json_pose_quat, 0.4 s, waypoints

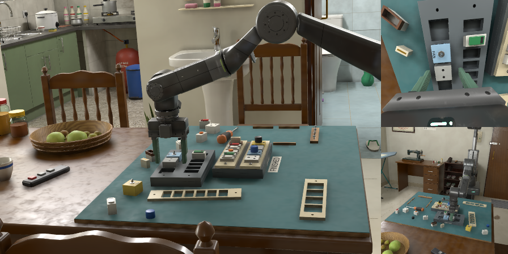R 790 -94 60, 0 0 -100, -100 1 0, 70. Base. Camera 413 1401 573, 20 -94 -26, -98 -19 -7
{"arm": {"position": [0.790, -0.094, 0.060], "rotation": [0.001, 0.703, -0.712, 0.001], "gripper": 0.070}, "base": [0.000, 0.000, 0.000]}

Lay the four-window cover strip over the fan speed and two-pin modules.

{"arm": {"position": [0.722, -0.059, 0.089], "rotation": [0.002, 0.700, -0.714, -0.003]}}
